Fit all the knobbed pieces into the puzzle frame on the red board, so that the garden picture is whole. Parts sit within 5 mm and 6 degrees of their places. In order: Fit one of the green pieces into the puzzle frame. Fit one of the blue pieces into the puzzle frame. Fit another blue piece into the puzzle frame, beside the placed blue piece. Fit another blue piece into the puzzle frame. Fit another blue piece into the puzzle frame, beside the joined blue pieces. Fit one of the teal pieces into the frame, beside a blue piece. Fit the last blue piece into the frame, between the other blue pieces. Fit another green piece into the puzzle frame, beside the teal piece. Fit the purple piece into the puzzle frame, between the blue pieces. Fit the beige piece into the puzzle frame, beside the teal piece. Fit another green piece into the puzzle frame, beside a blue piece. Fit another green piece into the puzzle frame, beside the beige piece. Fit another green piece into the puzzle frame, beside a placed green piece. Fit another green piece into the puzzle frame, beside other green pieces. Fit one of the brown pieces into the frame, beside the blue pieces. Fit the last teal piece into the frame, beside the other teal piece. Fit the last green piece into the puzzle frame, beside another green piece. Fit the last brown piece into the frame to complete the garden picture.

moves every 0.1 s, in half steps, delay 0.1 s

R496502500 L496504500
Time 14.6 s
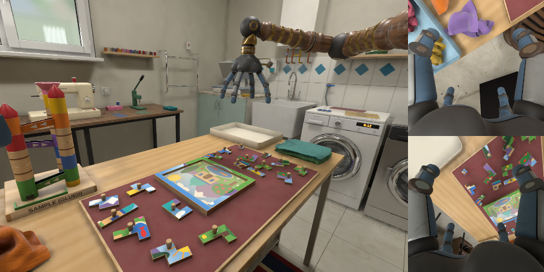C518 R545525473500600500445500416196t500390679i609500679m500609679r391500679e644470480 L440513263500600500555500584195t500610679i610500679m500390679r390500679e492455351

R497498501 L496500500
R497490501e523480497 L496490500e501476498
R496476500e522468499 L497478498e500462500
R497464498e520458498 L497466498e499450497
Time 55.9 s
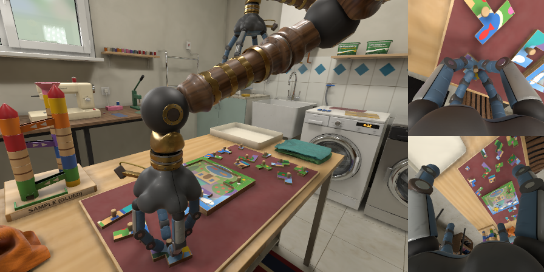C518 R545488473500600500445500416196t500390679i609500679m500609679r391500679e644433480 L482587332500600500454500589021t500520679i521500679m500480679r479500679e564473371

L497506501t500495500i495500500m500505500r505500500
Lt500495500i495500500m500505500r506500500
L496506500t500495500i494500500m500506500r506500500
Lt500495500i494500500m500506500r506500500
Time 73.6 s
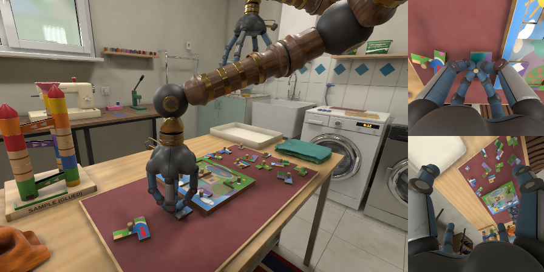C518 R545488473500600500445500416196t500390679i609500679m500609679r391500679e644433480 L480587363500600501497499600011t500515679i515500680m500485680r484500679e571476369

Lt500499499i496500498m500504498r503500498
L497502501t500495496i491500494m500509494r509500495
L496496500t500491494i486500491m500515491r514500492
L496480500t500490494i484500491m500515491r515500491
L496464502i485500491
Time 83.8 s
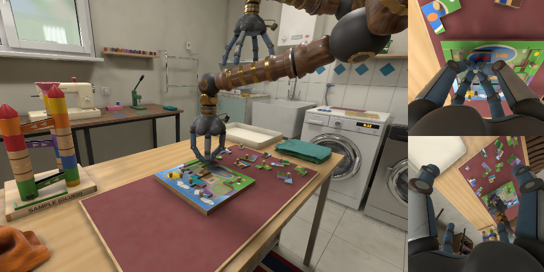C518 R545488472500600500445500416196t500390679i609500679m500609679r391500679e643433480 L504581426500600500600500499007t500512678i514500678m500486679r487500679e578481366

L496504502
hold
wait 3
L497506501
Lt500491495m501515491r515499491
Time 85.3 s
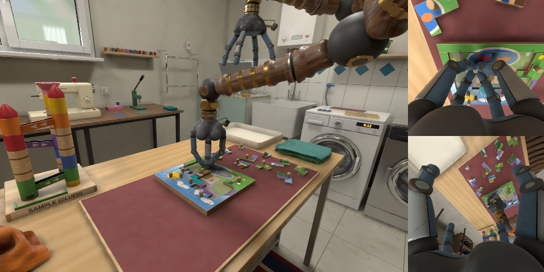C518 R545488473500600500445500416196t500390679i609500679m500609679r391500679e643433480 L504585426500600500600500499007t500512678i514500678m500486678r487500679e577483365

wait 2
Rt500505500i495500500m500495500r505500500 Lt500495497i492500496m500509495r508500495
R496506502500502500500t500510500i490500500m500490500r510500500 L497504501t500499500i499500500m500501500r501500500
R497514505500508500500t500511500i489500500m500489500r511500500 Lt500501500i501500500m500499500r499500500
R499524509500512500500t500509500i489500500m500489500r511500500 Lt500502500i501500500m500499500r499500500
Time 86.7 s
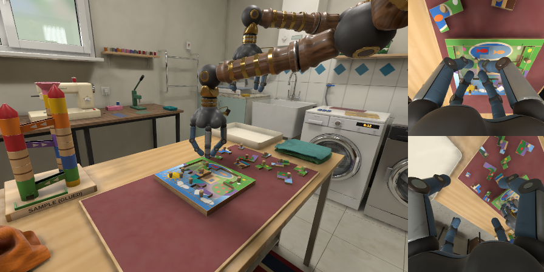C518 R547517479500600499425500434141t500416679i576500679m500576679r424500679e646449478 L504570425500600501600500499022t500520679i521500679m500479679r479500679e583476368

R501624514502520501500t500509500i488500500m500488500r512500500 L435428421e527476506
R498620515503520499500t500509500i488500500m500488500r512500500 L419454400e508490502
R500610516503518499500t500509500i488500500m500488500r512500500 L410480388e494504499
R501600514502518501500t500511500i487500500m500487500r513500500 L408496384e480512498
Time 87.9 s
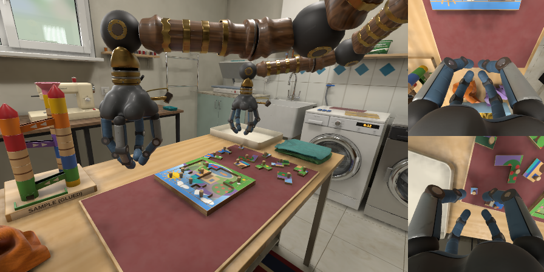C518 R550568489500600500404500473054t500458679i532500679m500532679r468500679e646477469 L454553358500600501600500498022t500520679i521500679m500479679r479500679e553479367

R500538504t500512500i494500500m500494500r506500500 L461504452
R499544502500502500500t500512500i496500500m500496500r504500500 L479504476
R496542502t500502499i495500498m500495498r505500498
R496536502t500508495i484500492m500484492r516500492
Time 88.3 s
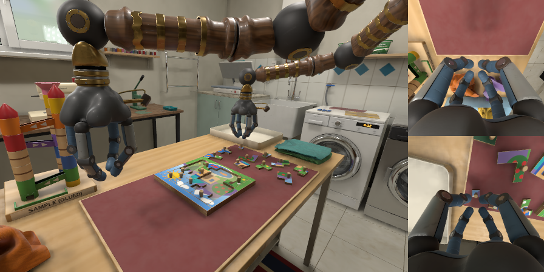C518 R551576490500600500402500479027t500475679i522500679m500522679r478500679e645482466 L445553345500600500600500499022t500520679i521500679m500479679r479500679e544480364

R498524499t500504500i499500500m500499500r501500500
R497512501t500506498i494500497m500494497r506500497
Rt500510496i488500493m500488493r512500493
Rt500499501i506500502m500506502r494500502
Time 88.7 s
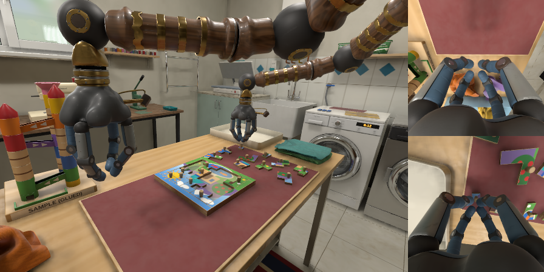C518 R551580490500600500402500479016t500480677i515500676m500515676r485500676e644483466 L445552346500600500600500499022t500520679i521500679m500479679r479500679e544480364

Rt500499501i501500501m500501501r499500501
Rt500495504i510501505m500509505r490501505
hold
Rm500505502 L496504500
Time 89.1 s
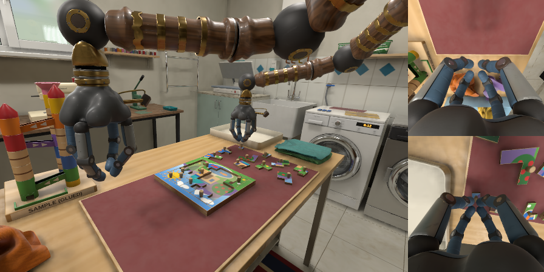C518 R551580490500600500402500479018t500480678i517500677m500517678r483500677e644483466 L445552346500600500600500499022t500520679i521500679m500479679r479500679e544480364

R496504500i502500501r498500501
R495506501 L494504499
hold
hold
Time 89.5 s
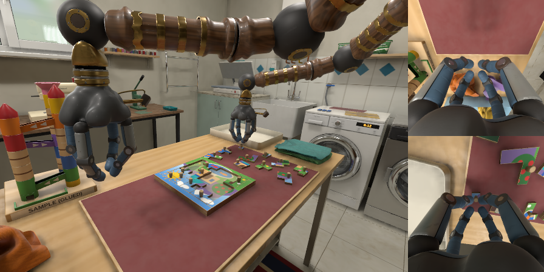C518 R550580490500600500402500479022t500479679i521500679m500520679r479500679e644483466 L445552345500600500600500499022t500520679i521500679m500479679r479500679e544480364

hold
R498506499
R498512499
R498518499
R497522501
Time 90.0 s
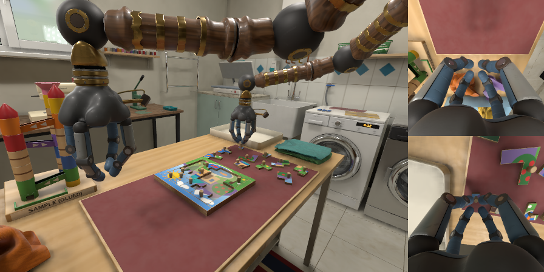C518 R551581490500600500402500479022t500479679i521500679m500521679r479500679e644484465 L445552345500600500600500499022t500520679i521500679m500479679r479500679e543480364

R497524501
R497524501
R497518501
R497512501
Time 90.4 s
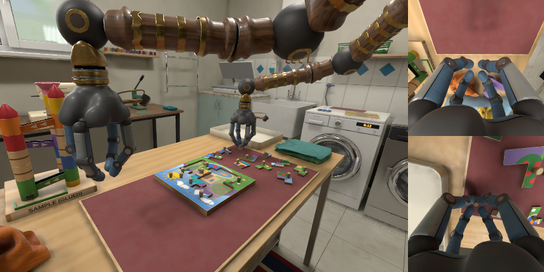C518 R551586490500600500402500479022t500479679i521500679m500521679r479500679e643486464 L445552345500600500600500499022t500520679i521500679m500479679r479500679e543480364

hold
hold
hold
R497504501t500506500i495500500m500495500r505500500
R497506501
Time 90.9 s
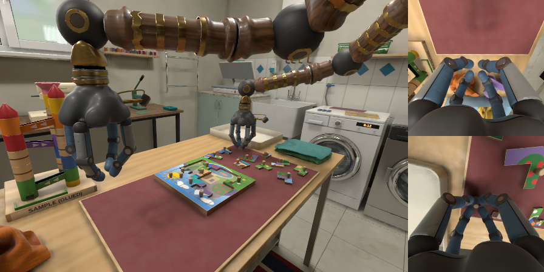C518 R551587490500600500402500479020t500480679i520500679m500520679r480500679e643486464 L445552345500600500600500499022t500520679i521500679m500479679r479500679e543480364

Rt500506500i494500500m500495500r506500500
Rt500506500i494500500m500495500r506500500
Rt500506500i494500500m500495500r506500500
Rt500500499i499500499m500499499r504500499
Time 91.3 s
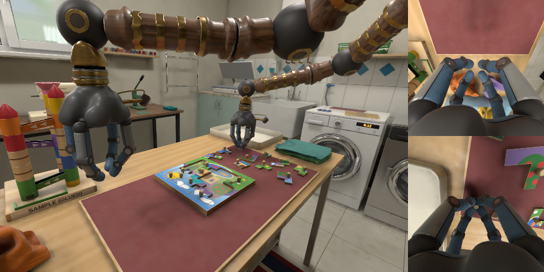C518 R551587490500600500402500479010t500486680i515500680m500515680r485500680e642487464 L445552345500600500600500499022t500520679i521500679m500479679r479500679e543480364

R497500501t500505496i492500495m500493495r507500495
R497496501t500509494i487500492m500488492r512500492
R497480501t500510495i485500492m500486493r513500492
R496464500500498500500i486500492m500487493
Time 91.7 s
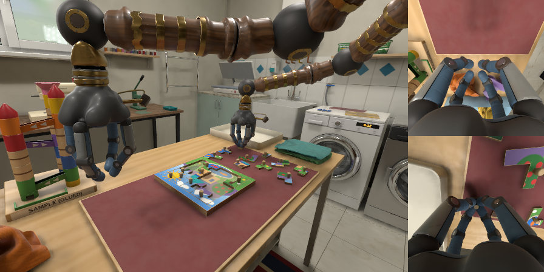C518 R551586490500600500402500479008t500487679i514500679m500514678r487500679e643486464 L445553345500600500600500499022t500520679i521500679m500479679r479500679e543480364

R492454493500492500500e534470513
R486456480500484500500t500509495e529468514
R472470456498464499500i486500492e514472512
R457484431498442499500t500510494i485500491m500486492r514500492e497476512
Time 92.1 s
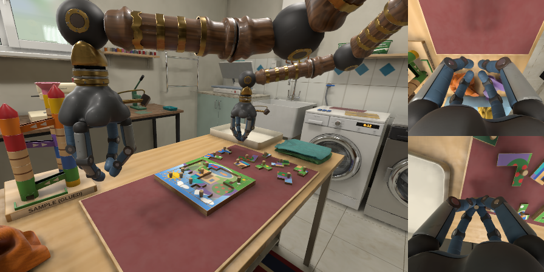C518 R549576486500600501405500469007t500487679i514500679m500514679r487500679e645481467 L445552345500600500600500499022t500520679i521500679m500479679r479500679e543481364

R445496411501426498500i484500490m500485491r515500491e483478513
R439502398501416498500e469478514
R435504393498412499500i484500491e458476513
R437502394498412499500e450476510
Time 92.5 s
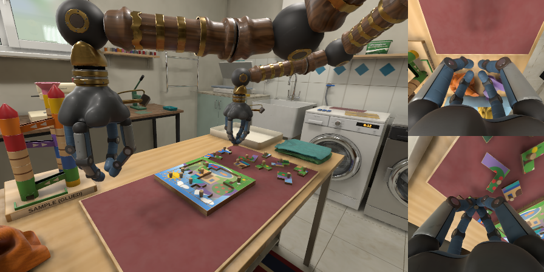C518 R537574466500600501438501421007t500487679i514500679m500514679r487500679e635477469 L445553345500600500600500499022t500520679i521500679m500479679r479500679e543481364

R439504393498410499500e442476508
R438504392498410499500e434476506
R437502394498412499500e428476500
R437502394497412501500e422476494
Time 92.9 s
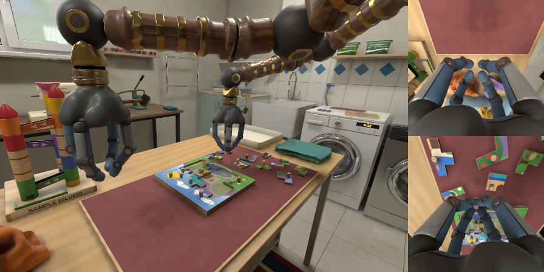C518 R524574442501600501503501400007t500487679i514500679m500514679r487500679e617473470 L445553345500600500600500499022t500520679i521500679m500479679r479500679e544481364

R437504394499410502500
R437504394500410500500
R437504394500412500500
R437504394500412500500
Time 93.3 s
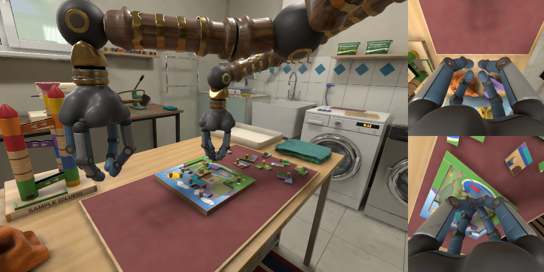C518 R509575415500600501572500431007t500487679i514500679m500514679r487500679e589469464 L445552345500600500600500499022t500520679i521500679m500479679r479500679e544480364

R437504397498412499500e408474463
R442504401498418499500e413474459
R452510419499434502500e433484464
R464516442499450502500
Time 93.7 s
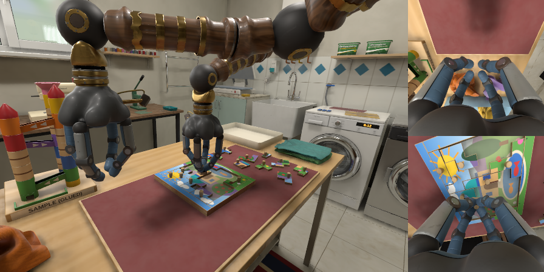C518 R497575394501600501599500485007t500487679i514500679m500514679r487500679e569465453 L444553345500600500600500499022t500520679i521500679m500479679r479500679e544481365

R479522469499472502500
R489528487499490502500
R496528500
R497522501
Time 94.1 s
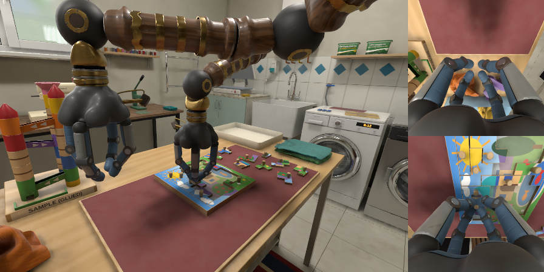C518 R494580389500600501600500498007t500487679i514500679m500514679r487500679e565467450 L445552345500600500600500499022t500520679i521500679m500479679r479500679e544481365

R497516501500500500500
R497510501
R496506500
hold
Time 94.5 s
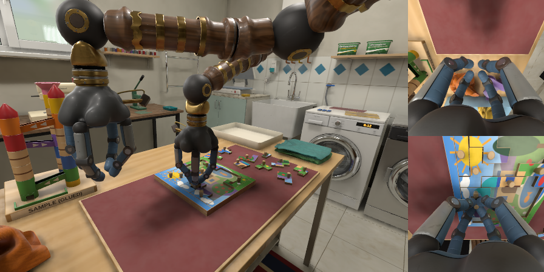C518 R494582389500600501600500498007t500487679i514500679m500514679r487500679e565469449 L445552345500600500600500499022t500520679i521500679m500479679r479500679e544481365

hold
hold
R497504501
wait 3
R498504499
R498506499
R498508499i484499491m501485492
R497512501
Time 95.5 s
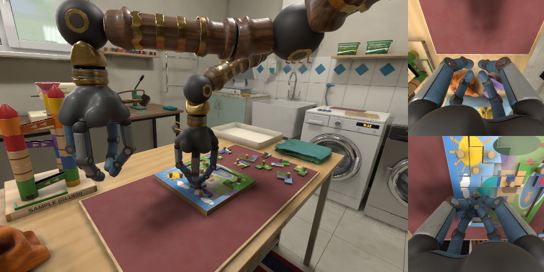C518 R495582389500600501600500498007t500487679i514500679m500514679r487500679e565469449 L445552345500600500600500499022t500520679i521500679m500479679r479500679e544481365

R497514501
R496514500
R496512500
R498512499
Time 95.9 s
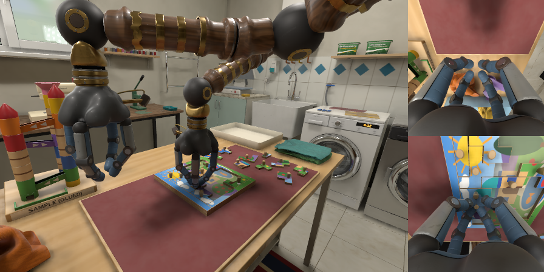C518 R494584389500600501600500498007t500487679i514500679m500514679r487500679e565470448 L445552345500600500600500499022t500520679i521500679m500479679r479500679e544481365

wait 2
R497504501t500508496i488499493m500489494r511500494
Rt500503499i496500498m500496498r504500498
Rt500499500i501500500m500501500r499500500
Ri501500500m500501500r499500500
Rt500498500i502500500m500502500r498500500
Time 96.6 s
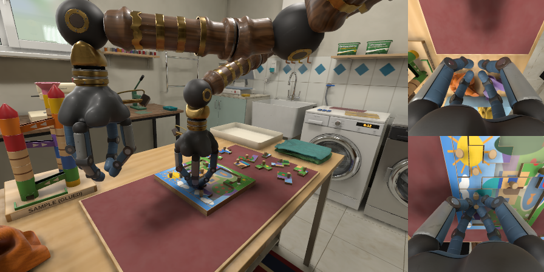C518 R495585389500600501600500498011t500486679i515500680m500516679r485500679e565471448 L445552345500600500600500499022t500520679i521500679m500479679r479500679e544481365

R497502501t500498499i502500499m500502499r498500499
R497496501t500494499i506500499m500506499r494500499
R496488500i505500500m500505500r495500500
R497480501t500496500m500503500
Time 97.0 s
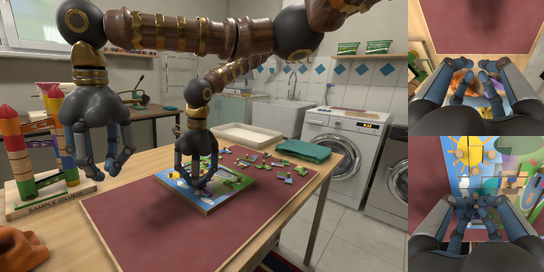C518 R495584389500600501600500498018t500482678i519500678m500519678r482500678e565470448 L445553345500600500600500499022t500520679i521500679m500479679r479500679e544481365

R503474506498504499500m500501501
R515476525498512499500e527472534
R532484544500522500500
R551494564500534500500
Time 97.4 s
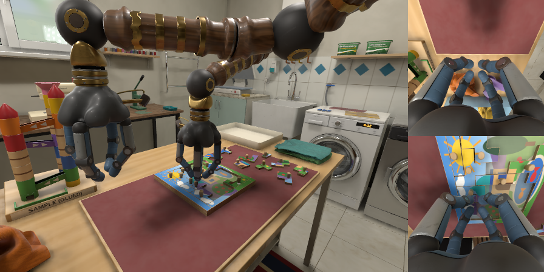C518 R497578393500600500600500492022t500479678i521500679m500521679r480500679e568467452 L444552345500600500600500499022t500520679i521500679m500479679r479500679e544481365

R566500582500542500500
R572502590499546497500
R573504593499550497500e610490554
R573504593501550498500e613488549
